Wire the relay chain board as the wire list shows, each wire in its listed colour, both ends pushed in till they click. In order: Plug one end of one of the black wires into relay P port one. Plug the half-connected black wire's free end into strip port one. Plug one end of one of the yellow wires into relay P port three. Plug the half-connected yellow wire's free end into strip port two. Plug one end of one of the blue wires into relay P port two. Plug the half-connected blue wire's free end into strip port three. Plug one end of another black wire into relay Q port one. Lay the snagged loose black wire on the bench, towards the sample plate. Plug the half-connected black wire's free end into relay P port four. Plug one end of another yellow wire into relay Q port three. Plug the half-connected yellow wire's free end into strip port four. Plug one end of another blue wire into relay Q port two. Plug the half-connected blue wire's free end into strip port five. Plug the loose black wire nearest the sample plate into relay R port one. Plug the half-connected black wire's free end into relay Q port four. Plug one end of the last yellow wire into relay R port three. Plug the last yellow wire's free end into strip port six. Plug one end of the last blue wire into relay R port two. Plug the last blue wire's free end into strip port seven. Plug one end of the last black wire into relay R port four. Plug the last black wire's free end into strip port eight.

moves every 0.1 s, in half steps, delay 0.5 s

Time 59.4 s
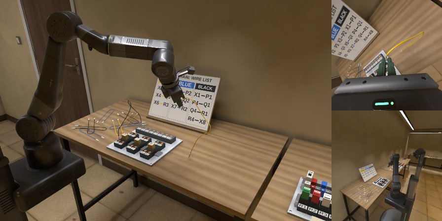C523 R504596495525586544540532414005e403512488

R434488478474446492500
R446524484478444500500
R460560490481448507500
R475590508492468506500
R478604528506490499500
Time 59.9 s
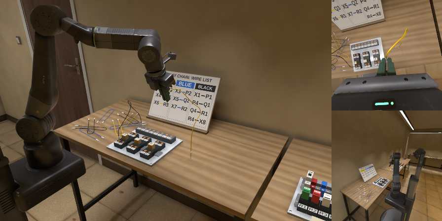C523 R489588489520592533580504440005e390507489

R468608549514500496500
R457600567517500494500
R447584585519500493500
R442570596519500493500
R437558601521500492500
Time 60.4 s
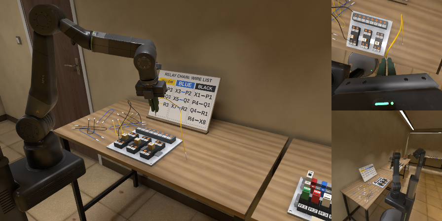C523 R479605490508595529596500471005e392508489

R434554604522500494500
R433548607520500495500
R435542610518500496500
R437534610515500495500
R440532606512500497500
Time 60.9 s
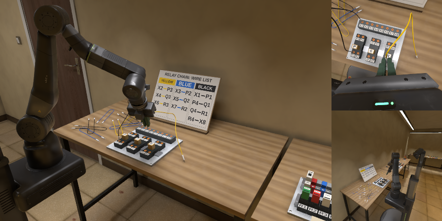C523 R465628512514589544596500471005e393508494

R447536589508500498500
R459544568
R478546542
R490542520
R496524506
